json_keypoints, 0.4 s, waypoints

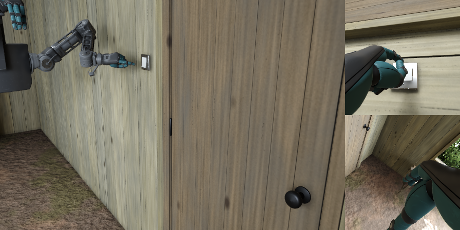R 636 19 1524, 0 0 -100, 100 0 0, 96, tips 15 -12 123, 21 106 124, 4 106 125, -13 107 122. L 470 578 1326, -2 94 -35, -91 -17 -39, 0, tips 32 -78 94, 29 -110 122, 5 -40 64, -10 -38 59. Base. Camera 1958 -242 1501, -76 59 -27, 61 79 0
{"right": {"points": [636.3, 18.7, 1644.3, 578.3, 18.8, 1524.3, 694.3, 18.7, 1524.3], "thumb": [14.9, -12.0, 123.1], "index": [21.1, 105.6, 124.2], "middle": [3.9, 106.3, 125.3], "ring": [-12.6, 106.7, 121.6]}, "left": {"points": [473.0, 465.5, 1367.3, 461.2, 576.4, 1321.7, 479.3, 579.7, 1329.5], "thumb": [32.5, -78.2, 94.3], "index": [28.9, -110.1, 121.7], "middle": [5.5, -40.0, 63.9], "ring": [-9.8, -37.6, 58.9]}, "base": [0.0, 0.0, 0.000]}

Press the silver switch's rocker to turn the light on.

{"right": {"points": [636.1, 18.9, 1644.4, 578.1, 19.0, 1524.4, 694.1, 18.9, 1524.4]}, "left": {"points": [481.8, 509.0, 1356.2, 455.2, 618.3, 1313.1, 473.1, 623.6, 1320.3], "thumb": [32.5, -78.1, 95.0], "index": [29.0, -110.0, 121.7], "middle": [5.4, -40.1, 63.8], "ring": [-9.8, -37.7, 58.8]}, "base": [0.2, 0.0, 0.000]}
